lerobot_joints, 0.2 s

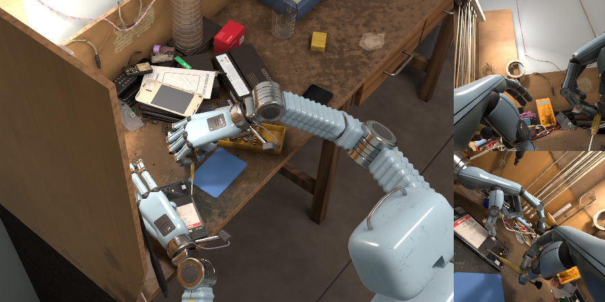R joints 99 52 -33 81 77 -68 -14, 780 -38 829, 19 -4 -98, 59 80 8, 2, tips 19 79 127, 24 98 127, 5 96 126, -11 109 123, -28 111 106. L joints 63 50 -22 109 0 -35 80, 791 79 824, 59 -55 -59, -73 -6 -68, 108, tips 14 -29 126, 25 -155 128, 6 -155 127, -9 -63 72, -21 -61 62. Torso joints 70. Camera 79 683 2145, 39 -47 -79, -77 -64 0
{"right_j1.pos": 99.1, "right_j2.pos": 51.6, "right_j3.pos": -32.5, "right_j4.pos": 80.8, "right_j5.pos": 76.7, "right_j6.pos": -68.4, "right_j7.pos": -13.6, "right_grip.pos": 2, "right_thumb_x.pos": 18.6, "right_thumb_y.pos": 78.7, "right_thumb_z.pos": 126.7, "right_index_x.pos": 24.4, "right_index_y.pos": 98.0, "right_index_z.pos": 127.1, "right_middle_x.pos": 5.2, "right_middle_y.pos": 96.2, "right_middle_z.pos": 126.4, "right_ring_x.pos": -11.4, "right_ring_y.pos": 108.7, "right_ring_z.pos": 122.6, "right_little_x.pos": -27.8, "right_little_y.pos": 111.2, "right_little_z.pos": 106.0, "left_j1.pos": 63.1, "left_j2.pos": 50.1, "left_j3.pos": -21.9, "left_j4.pos": 109.2, "left_j5.pos": 0.1, "left_j6.pos": -35.5, "left_j7.pos": 80.3, "left_grip.pos": 100, "left_thumb_x.pos": 14.2, "left_thumb_y.pos": -28.9, "left_thumb_z.pos": 126.1, "left_index_x.pos": 24.5, "left_index_y.pos": -155.2, "left_index_z.pos": 127.8, "left_middle_x.pos": 6.2, "left_middle_y.pos": -155.2, "left_middle_z.pos": 127.0, "left_ring_x.pos": -9.3, "left_ring_y.pos": -62.8, "left_ring_z.pos": 71.7, "left_little_x.pos": -20.6, "left_little_y.pos": -61.0, "left_little_z.pos": 62.4, "t1.pos": 70.3}

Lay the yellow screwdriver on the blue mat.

{"right_j1.pos": 99.1, "right_j2.pos": 51.5, "right_j3.pos": -31.9, "right_j4.pos": 81.3, "right_j5.pos": 77.2, "right_j6.pos": -66.2, "right_j7.pos": -22.1, "right_grip.pos": 0, "right_thumb_x.pos": 18.8, "right_thumb_y.pos": 85.0, "right_thumb_z.pos": 125.1, "right_index_x.pos": 24.0, "right_index_y.pos": 95.2, "right_index_z.pos": 126.3, "right_middle_x.pos": 5.2, "right_middle_y.pos": 91.8, "right_middle_z.pos": 124.7, "right_ring_x.pos": -11.4, "right_ring_y.pos": 108.5, "right_ring_z.pos": 122.1, "right_little_x.pos": -27.3, "right_little_y.pos": 111.3, "right_little_z.pos": 106.0, "left_j1.pos": 62.8, "left_j2.pos": 49.7, "left_j3.pos": -21.9, "left_j4.pos": 108.9, "left_j5.pos": -0.3, "left_j6.pos": -35.1, "left_j7.pos": 80.3, "left_grip.pos": 100, "left_thumb_x.pos": 14.1, "left_thumb_y.pos": -28.6, "left_thumb_z.pos": 126.0, "left_index_x.pos": 24.5, "left_index_y.pos": -155.2, "left_index_z.pos": 127.8, "left_middle_x.pos": 6.1, "left_middle_y.pos": -155.2, "left_middle_z.pos": 126.9, "left_ring_x.pos": -9.6, "left_ring_y.pos": -63.0, "left_ring_z.pos": 71.2, "left_little_x.pos": -19.9, "left_little_y.pos": -61.1, "left_little_z.pos": 62.3, "t1.pos": 70.2}
